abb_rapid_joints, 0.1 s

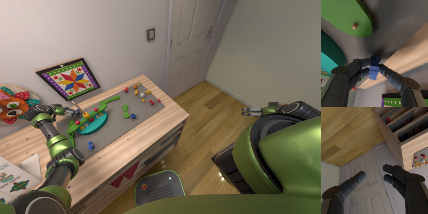R joints 75 18 132 21 -108 -133, 316 -596 210, 62 16 -76, -1 98 20, 35, tips 0 -27 146, 12 25 147, -12 26 147. L joints 32 37 68 23 -63 -161, 711 481 48, 32 -47 -82, 77 64 -7, 12, tips 0 14 145, 12 -14 146, -12 -15 147. Torso joints 570. Base. Camera 105 -19 718, 58 -16 -80, -26 -97 0
T_ROB_R: MoveAbsJ [74.7,17.9,132.2,20.7,-108.2,-133.1], vmax, fine, tool0;
T_ROB_R: g_MoveTo 35.2;
T_ROB_R: Set_thumb [0.0,-26.9,145.8];
T_ROB_R: Set_index [11.5,25.1,146.9];
T_ROB_R: Set_middle [-11.5,25.9,147.3];
T_ROB_L: MoveAbsJ [32.4,37.1,67.8,23.2,-63.1,-161.4], vmax, fine, tool0;
T_ROB_L: g_MoveTo 12.0;
T_ROB_L: Set_thumb [0.0,14.4,145.1];
T_ROB_L: Set_index [11.5,-14.3,146.5];
T_ROB_L: Set_middle [-11.5,-15.0,146.9];
Set_torso [570.5];
Set_base [0.0,0.0,0.0];

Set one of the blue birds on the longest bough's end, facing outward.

T_ROB_R: MoveAbsJ [74.8,17.9,132.2,20.7,-108.2,-133.1], vmax, fine, tool0;
T_ROB_R: g_MoveTo 35.1;
T_ROB_R: Set_index [11.5,25.6,146.8];
T_ROB_R: Set_middle [-11.5,26.3,147.2];
T_ROB_L: MoveAbsJ [33.7,34.7,79.4,22.9,-72.1,-159.2], vmax, fine, tool0;
T_ROB_L: g_MoveTo 0.0;
T_ROB_L: Set_thumb [0.0,9.3,143.4];
T_ROB_L: Set_index [11.5,-10.1,145.2];
T_ROB_L: Set_middle [-11.5,-10.4,144.9];
